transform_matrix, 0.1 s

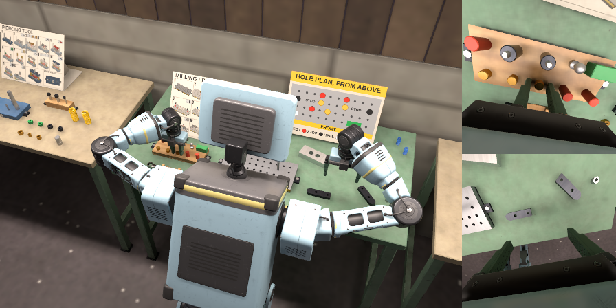R 377 -342 183, -1 0 -100, 0 -100 0, 110. L 440 392 37, 0 0 -100, -3 -100 0, 31. Base. Camera -763 -315 1468, 64 24 -73, 31 -95 -4
right matrix: 1.000 -0.003 -0.012 0.377 -0.003 -1.000 0.003 -0.342 -0.012 -0.003 -1.000 0.183; gripper: 0.110
left matrix: 1.000 -0.026 -0.002 0.440 -0.026 -1.000 0.000 0.392 -0.002 0.000 -1.000 0.037; gripper: 0.031
base: 0.000 0.000 0.000

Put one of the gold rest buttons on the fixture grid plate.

right matrix: 1.000 -0.003 -0.012 0.377 -0.003 -1.000 0.003 -0.342 -0.012 -0.003 -1.000 0.184
left matrix: 1.000 -0.026 -0.002 0.440 -0.026 -1.000 0.000 0.392 -0.002 0.000 -1.000 0.036
